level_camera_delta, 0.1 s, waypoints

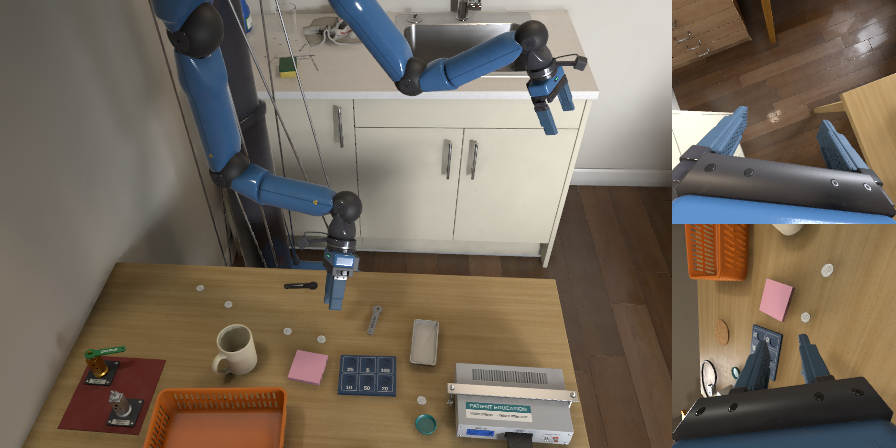R -80 1073 856, -19 79 -58, -28 53 80, 40. L 499 855 1231, 41 89 -18, -60 11 -80, 94. Base. Camera 1183, -5 69 72, 100 7 0

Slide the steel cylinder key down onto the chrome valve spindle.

R538511508496450540500 L500500500 B500500500
